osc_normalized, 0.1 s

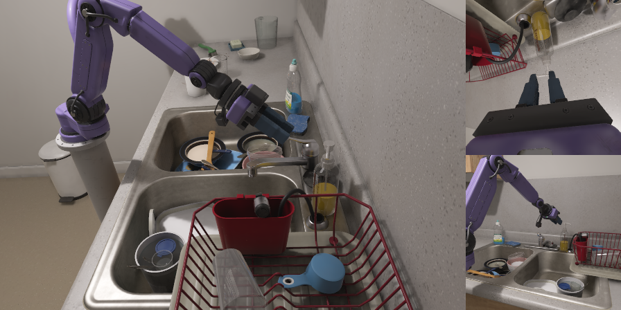R 622 -287 356, 78 -30 -55, 36 93 0, 23. Camera 572 -930 756, -8 81 -57, 100 4 -9

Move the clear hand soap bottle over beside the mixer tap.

[0.080, -0.015, -0.053, -0.013, -0.018, 0.008, 0.51]
